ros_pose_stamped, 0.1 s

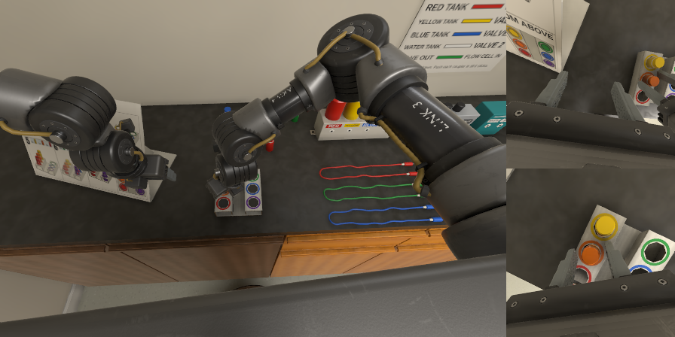R 460 39 57, 33 22 -92, 55 -84 0, 44. L 458 201 147, 34 -6 -94, -15 -99 0, 70. Base. Head -7 56. Camera 121 -8 644, 55 -7 -83, -12 -99 0
right_pose: {position: {x: 0.4598, y: 0.0394, z: 0.0566}, orientation: {x: -0.939, y: -0.279, z: -0.191, w: 0.058}}
right_gripper: {position: 0.0443}
left_pose: {position: {x: 0.4576, y: 0.2011, z: 0.1466}, orientation: {x: 0.982, y: -0.073, z: 0.172, w: 0.015}}
left_gripper: {position: 0.0697}
base: {forward: 0.0000, left: 0.0000, turn_left: 0.000}
head: {pan: -0.121, tilt: 0.979}

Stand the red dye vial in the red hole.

right_pose: {position: {x: 0.4600, y: 0.0395, z: 0.0640}, orientation: {x: -0.939, y: -0.279, z: -0.191, w: 0.058}}
left_pose: {position: {x: 0.4575, y: 0.2010, z: 0.1467}, orientation: {x: 0.982, y: -0.073, z: 0.172, w: 0.015}}
